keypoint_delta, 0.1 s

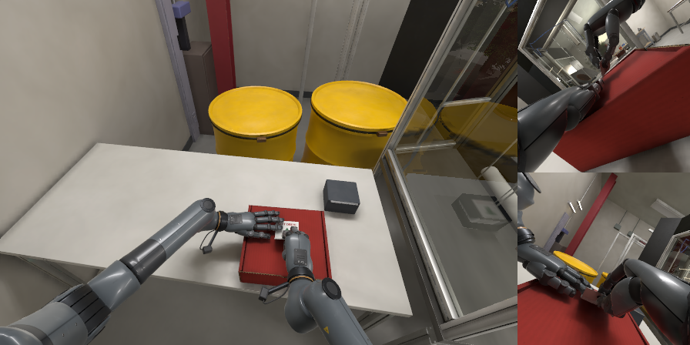R 85 639 337, -7 76 65, 14 -64 76, 0, tips 17 41 123, 24 52 124, 6 54 124, -13 47 120. L -8 727 402, 42 90 11, -89 43 -11, 28, tips 58 -103 74, 33 -143 96, 6 -152 101, -22 -144 97. Base. Head 7 46. Camera 769, 0 72 70, 100 0 0

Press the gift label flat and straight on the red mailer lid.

R500500500499503497500497503t503511496i499491496m500494497r500500500 L500503500504498501496502500t500500500i500500500m500500499r500501500 B500500500
